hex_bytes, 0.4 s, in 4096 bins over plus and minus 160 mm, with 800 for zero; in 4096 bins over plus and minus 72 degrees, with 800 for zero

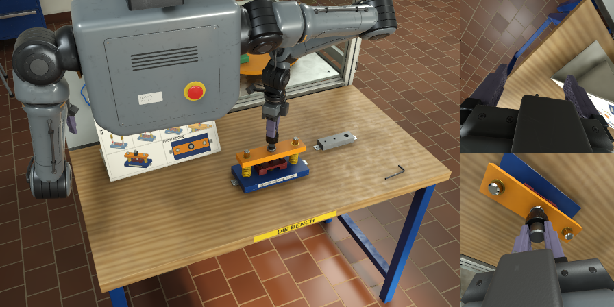R 138 951 1251, 0 100 1, -39 0 -92, 24. L -554 948 1210, 0 100 0, 56 0 83, 94. Base. Camera 1144, 0 64 77, 100 0 0

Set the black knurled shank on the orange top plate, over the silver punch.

7EF80684E800800800FCF800800800800800800000800800800
